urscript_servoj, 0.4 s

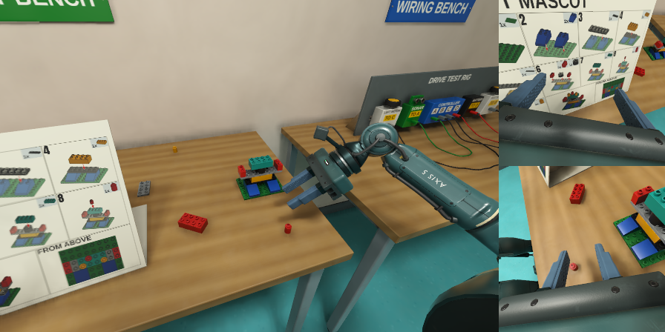R joints 26 62 -14 113 -73 77 -46, 422 -225 88, 16 75 -64, 98 -21 0, 42. L joints 9 50 44 134 -95 99 2, 373 355 209, 74 -34 -57, -42 -91 -1, 110. Torso joints 248. Base. Camera 113 -27 414, 79 -25 -57, -30 -95 0
servoj([0.4505, 1.0743, -0.2474, 1.9680, -1.2746, 1.3447, -0.7951]) # right
rq_move(157) # right
servoj([0.1535, 0.8697, 0.7654, 2.3473, -1.6648, 1.7286, 0.0305]) # left
rq_move(0) # left
set_torso([0.248])
set_base([0.000, 0.000, 0.0000])

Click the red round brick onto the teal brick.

servoj([0.0516, 1.2286, -0.0208, 2.0776, -1.1717, 1.1519, -0.9039]) # right
servoj([0.1514, 0.8676, 0.7653, 2.3486, -1.6676, 1.7283, 0.0294]) # left
set_base([0.000, 0.000, 0.0001])
